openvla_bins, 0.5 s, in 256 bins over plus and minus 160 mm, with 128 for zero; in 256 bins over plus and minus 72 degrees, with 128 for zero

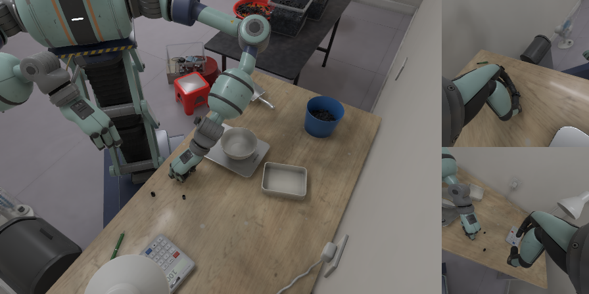R -282 -12 752, 1 61 79, 80 47 -38, 14, tips 17 26 106, 17 68 108, 6 43 74, -10 40 66. L -124 100 1022, 1 62 79, 85 -42 32, 1, tips 18 -34 106, 19 -56 108, 6 -44 65, -10 -42 58. Camera 866, -1 -61 -79

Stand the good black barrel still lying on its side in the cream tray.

128 128 128 128 128 128 37 128 128 128 128 128 128 128 128 128 128 128 128 127 128 127 128 165 176 0 128 128 128 128 128 128 128 128 128 128 128 128
